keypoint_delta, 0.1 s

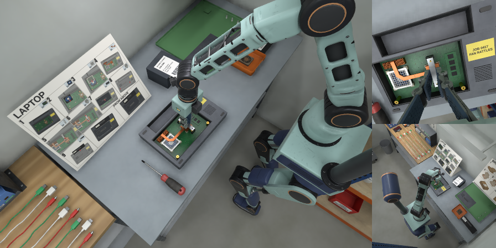R 5 830 425, -1 100 -2, 64 3 77, 13. Base. Camera 884, 0 89 45, 100 0 0

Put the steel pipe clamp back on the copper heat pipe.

R499505500508500510492500490 B500500500
